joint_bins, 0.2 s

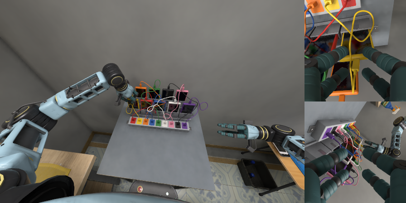R joints 11 73 -34 80 157 -80 -150, 410 -309 149, 10 97 -21, -59 22 78, 20, tips 18 -18 131, 19 18 131, -19 18 131, -19 -18 131. L joints 60 48 -57 110 60 -90 -47, 525 190 190, 34 -5 -94, 16 99 0, 19, tips 18 18 131, 19 -18 131, -19 -18 131, -19 18 131. Torso joints 745. Base. Camera 131 9 623, 66 8 -75, 13 -99 0

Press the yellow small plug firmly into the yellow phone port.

128 128 128 128 128 128 128 46 128 128 128 128 128 128 128 128 128 128 128 128 129 126 128 124 127 129 126 44 128 128 128 128 128 128 128 128 128 128 128 128 128 128 128 128
